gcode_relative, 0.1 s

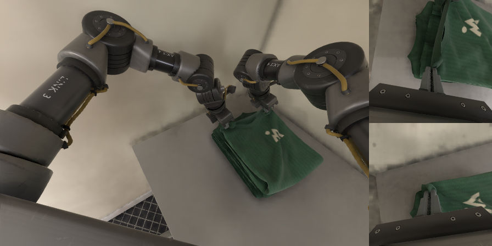R 702 -236 122, 24 -49 -83, -79 -60 12, 4. L 572 -61 121, 17 -40 -90, -79 -60 12, 3. Base. Head 12 50. Camera 125 16 633, 63 13 -77, 21 -98 0

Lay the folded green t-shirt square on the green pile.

T1 G91 G1 X1.6 Y2.5 Z-5.5 A-0.6 B0.2 C0.4 S0.0
T2 G91 G1 X1.4 Y1.3 Z-5.1 A0.0 B0.0 C0.0 S2.1
